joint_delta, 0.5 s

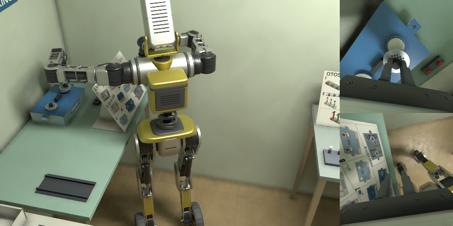R joints 86 8 -84 111 -92 97 -53, 301 40 1021, 0 0 -100, -40 -92 0, 26. L joints 84 74 -93 79 -90 78 9, 450 498 951, 6 0 -100, 7 -100 0, 20. Torso joints 462. Base. Camera -1438 293 2105, 78 -17 -61, -23 -97 -1

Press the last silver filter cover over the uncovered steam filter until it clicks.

R501500502500503501500500 L522447456416520474468480 T498 B500500500
